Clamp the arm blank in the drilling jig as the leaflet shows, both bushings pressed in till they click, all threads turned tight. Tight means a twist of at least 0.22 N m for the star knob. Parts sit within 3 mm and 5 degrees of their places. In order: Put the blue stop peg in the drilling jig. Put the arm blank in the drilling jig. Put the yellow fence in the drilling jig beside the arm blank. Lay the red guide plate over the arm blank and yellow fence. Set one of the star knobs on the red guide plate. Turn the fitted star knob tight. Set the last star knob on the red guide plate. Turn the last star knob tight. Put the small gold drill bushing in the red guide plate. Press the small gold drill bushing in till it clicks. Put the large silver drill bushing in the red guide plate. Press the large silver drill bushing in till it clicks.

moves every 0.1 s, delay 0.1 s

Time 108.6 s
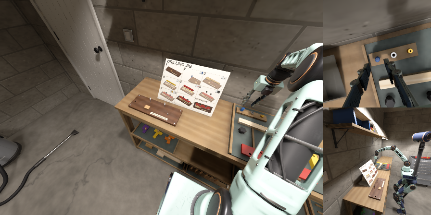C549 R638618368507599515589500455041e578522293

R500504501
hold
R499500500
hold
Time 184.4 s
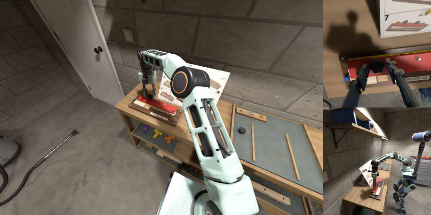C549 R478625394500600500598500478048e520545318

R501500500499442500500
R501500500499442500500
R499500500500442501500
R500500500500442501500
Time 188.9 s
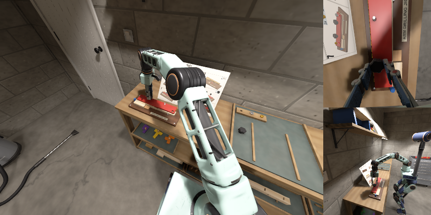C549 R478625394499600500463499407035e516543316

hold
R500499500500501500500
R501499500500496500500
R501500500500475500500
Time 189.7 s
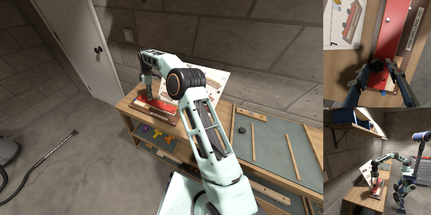C549 R478625394500600499512499401048e516544316

R500500500499442501500
R500501500500442500500
R500500499500442500500e509503504
R500500500500442500500
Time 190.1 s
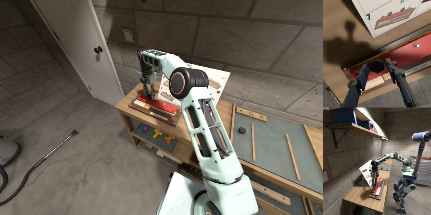C549 R478625394500600499585499447048e519544318

R501500501500442500500
R499500500500442500500
R500500500499441501500
R501500500499443500500
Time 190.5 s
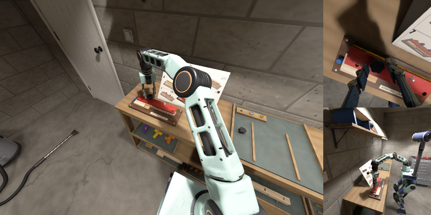C549 R478625394500600500594500534048e522545319

R500500500500443500500
R499500500500442500500
R500500500500442500500
R500500500500441501500e509505504
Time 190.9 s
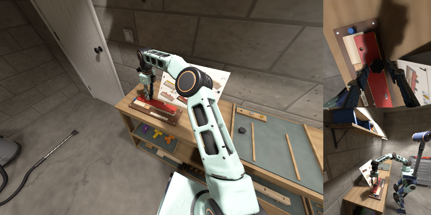C549 R478625394500600500534500594048e525547320

R500500500500442501500
R500501500500443500500
R499500500500443500500
R500500500500442500500
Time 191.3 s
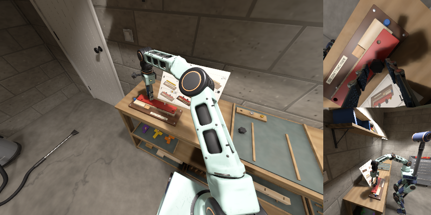C549 R478625394499600499449500586048e528549322

R501500500500441500500
R500500500500442500500e505507504
R499500500500445500478
R500500500500466500500
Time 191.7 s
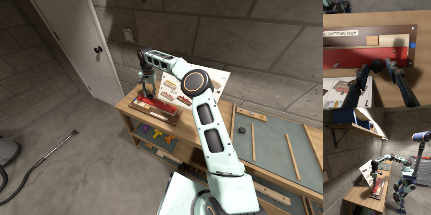C549 R478625394499600499401499515048e529552323

R500500500500488500500
hold
hold
hold
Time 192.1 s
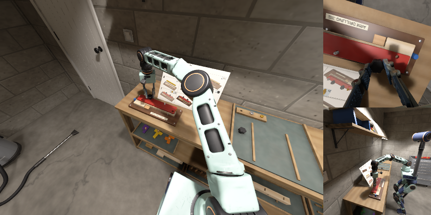C549 R478625394500600499400500495035e530552323

hold
hold
R499500500500525500500
R499500500500550500500
R499500500500557500500
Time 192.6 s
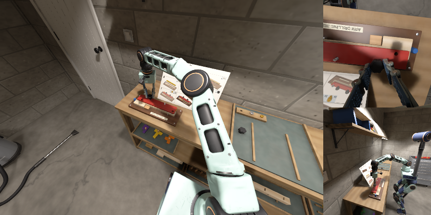C549 R478625394499600499402500521035e529552323

R500500500500558500500
R500500500501558500500
R500500500501559500500e498495499
R500500500500557500500
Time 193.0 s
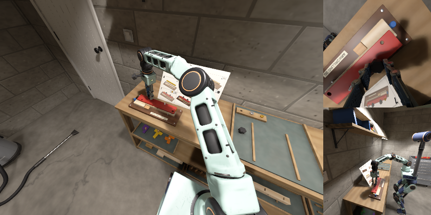C549 R478625394499600500454500589035e528549322

R500500500500559500500
R500500500500558500500
R500500500500558499500
R500500500500559499500
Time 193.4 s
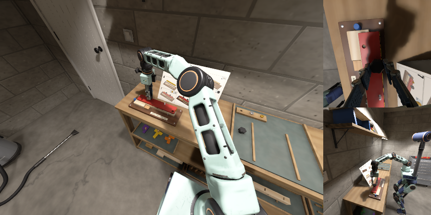C549 R478625394499600500539501592035e526547321

R500500500500559500500
R500500500500559500500e496498498
R500500500500559499500
R500500500500559499500
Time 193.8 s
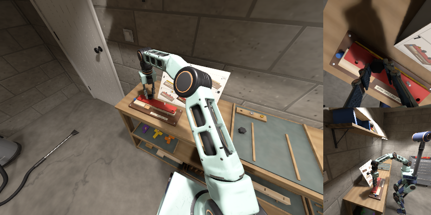C549 R478625394500600499596501527035e523546319

R500500499500559499500
R500500499500558499500
R500500499500558499500
R500500499500558499500
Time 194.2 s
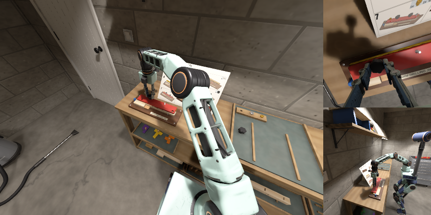C549 R478625394499600499581500441035e520545318

R499500499500558499500e494499499
R499500499500558499500
R499500499499559499500
R499500500499559499500
